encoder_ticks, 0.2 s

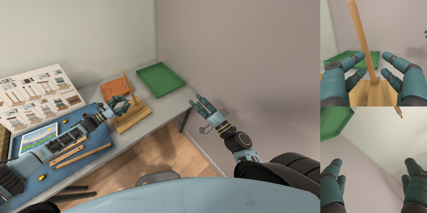R joints -46 16 17 136 127 -24 -147, 405 -242 250, 91 40 14, -37 61 70, 112, tips 19 -66 131, 19 66 131, -19 66 131, -19 -66 131. L joints 34 51 -67 83 17 39 124, 545 123 157, 54 -84 10, -84 -54 -3, 30, tips 19 23 131, 19 -23 131, -19 -23 131, -19 23 131. Torso joints 725. Base. Camera 124 -12 636, 58 -10 -81, -17 -99 0
1520,2229,2244,3599,3499,1772,372,112,19,-66,131,19,66,131,-19,66,131,-19,-66,131,2438,2627,1282,2998,2247,2494,3463,30,19,23,131,19,-23,131,-19,-23,131,-19,23,131,725,0,0,2048

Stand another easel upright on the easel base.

1520,2229,2244,3599,3498,1773,373,112,19,-66,131,19,66,131,-19,66,131,-19,-66,131,2345,2623,1375,2989,2225,2638,3207,30,19,23,131,19,-24,131,-19,-24,131,-19,23,131,725,0,0,2048
